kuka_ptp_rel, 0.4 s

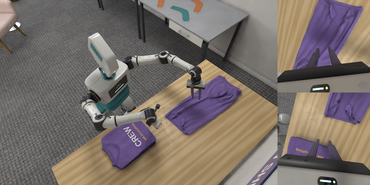R joints 117 19 -107 70 -55 85 -37, 526 -64 908, -4 20 -98, 100 -8 -5, 39. L joints 107 32 -96 48 -82 89 -58, 657 318 907, 23 -5 -97, -93 -30 -20, 39. Torso joints 189. Base. Camera 851 -499 2097, -41 41 -82, 78 61 -8

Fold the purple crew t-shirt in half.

R: PTP_REL {A1 -1.49, A2 3.66, A3 1.85, A4 8.59, A5 -1.99, A6 -12.50, A7 6.44}
R: GRIP(42.2)
L: PTP_REL {A1 -1.36, A2 -4.33, A3 0.48, A4 1.35, A5 -0.83, A6 -4.93, A7 19.48}
L: GRIP(42.1)
